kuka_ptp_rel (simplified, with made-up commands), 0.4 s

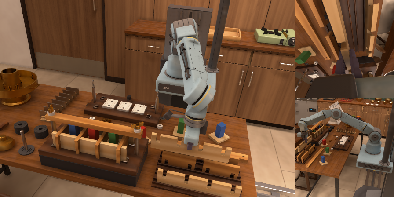R joints -4 60 17 56 -39 78 -92, 726 130 133, 0 0 -100, 100 0 0, 11. Torso joints 589. Base. Camera 1417 124 704, -84 -19 -51, -24 97 5

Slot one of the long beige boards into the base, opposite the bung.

PTP_REL {A1 9.69, A2 -11.34, A3 1.60, A4 22.58, A5 3.56, A6 -12.88, A7 1.64}
GRIP(0.2)
